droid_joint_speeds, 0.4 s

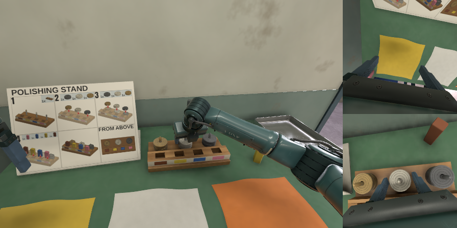R joints 67 27 -66 89 -131 84 46, 592 -113 55, 45 4 -89, 13 -99 2, 63. L joints 125 73 -106 116 -73 102 44, 368 333 209, -1 0 -100, 1 -100 0, 110. Torso joints 318. Base. Head -6 31. Camera 119 -9 468, 85 -9 -52, -10 -99 0

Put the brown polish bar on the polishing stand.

[0.02, 0.00, 0.01, 0.01, 0.01, 0.02, 0.00, 0.34, 0.00, 0.00, 0.00, 0.00, 0.00, 0.00, 0.00, 0.00, 0.000, 0.000, 0.000, 0.000, 0.00, 0.00]
